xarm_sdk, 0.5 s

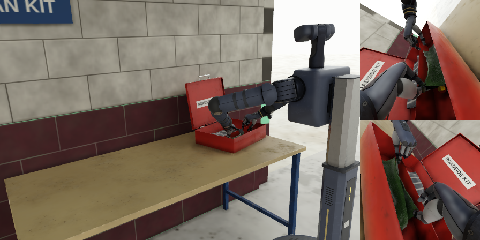R 643 -144 80, 35 18 -92, 51 79 34, 13, tips 15 27 125, 15 67 125, 6 43 74, -10 41 66, -21 39 59. L 613 62 71, 47 -11 -88, -33 90 -29, 0, tips 15 -37 125, 17 -52 126, 7 -45 63, -10 -43 56, -22 -42 51. Base. Camera -775 1375 697, 80 -54 -25, -56 -82 -4
right.set_servo_cartesian([642.6, -143.8, 80.1, 159.6, 10.6, 143.3])
right.set_gripper_position(113)
right.move_thumb(14.9, 27.3, 124.6)
right.move_index(15.2, 66.7, 125.3)
right.move_middle(6.4, 43.3, 74.2)
right.move_ring(-9.8, 40.6, 66.4)
right.move_little(-21.0, 39.5, 59.3)
left.set_servo_cartesian([613.3, 62.2, 71.1, -161.9, 22.5, -152.6])
left.set_gripper_position(0)
left.move_thumb(15.2, -37.5, 125.0)
left.move_index(16.6, -52.5, 125.9)
left.move_middle(6.6, -44.8, 62.7)
left.move_ring(-10.0, -43.4, 55.7)
left.move_little(-21.8, -41.8, 51.1)
base.move(0.0, 0.0, 0.0)

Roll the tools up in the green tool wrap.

right.set_gripper_position(112)
right.move_thumb(14.9, 27.2, 124.7)
right.move_index(15.3, 67.0, 125.9)
right.move_middle(6.3, 43.3, 74.3)
right.move_ring(-9.9, 40.6, 66.5)
right.move_little(-21.4, 39.5, 58.7)
left.set_servo_cartesian([619.4, 63.0, 70.6, -161.6, 24.7, -151.7])
left.move_thumb(16.8, -57.7, 117.3)
left.move_index(20.2, -31.9, 117.2)
left.move_middle(6.6, -44.8, 62.6)
left.move_ring(-10.1, -43.7, 55.5)
left.move_little(-21.1, -41.0, 51.8)
